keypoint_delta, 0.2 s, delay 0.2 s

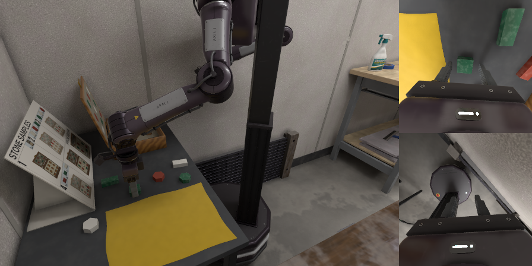R 63 476 1221, 0 100 0, 29 0 96, 44. L -240 567 598, 0 100 0, -31 0 95, 64. Base. Camera 1393, -1 50 86, 100 1 0

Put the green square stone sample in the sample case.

R500500500 L500506500510499468490499529 B500500500
